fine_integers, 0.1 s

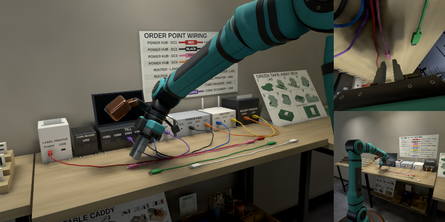R 665 261 45, -10 56 -82, -98 -18 0, 19. Camera -97 413 330, 93 -32 -19, -34 -94 -5
66501,26093,4461,-20551,17194,6403,1860

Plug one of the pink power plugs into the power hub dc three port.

66424,26257,2219,-20545,17196,6403,1860
